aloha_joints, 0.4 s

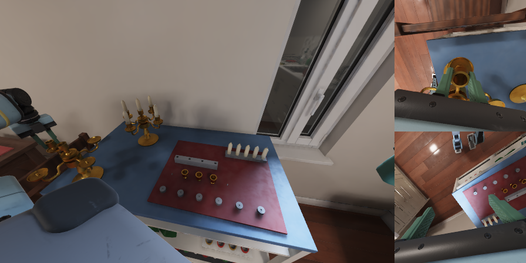R joints 139 34 -67 109 127 -115 88, 335 -147 480, 0 0 -100, 0 100 0, 110. L joints 81 96 -66 44 98 -90 -140, 218 836 196, 0 -5 -100, 100 2 0, 30. Torso joints 450. Base. Head 30 36. Camera 164 44 589, 70 40 -59, 50 -87 0
[1.421, 1.673, -1.150, 0.763, 1.709, -1.573, -2.451, 0.27, 2.422, 0.597, -1.171, 1.904, 2.221, -2.009, 1.543, 1.00, 0.450, 0.000, 0.000, 0.000, 0.525, 0.635]

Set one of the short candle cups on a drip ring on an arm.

[1.410, 1.674, -1.145, 0.761, 1.718, -1.570, -2.877, 0.00, 2.422, 0.597, -1.171, 1.904, 2.221, -2.009, 1.543, 1.00, 0.450, 0.000, 0.000, 0.000, 0.525, 0.635]
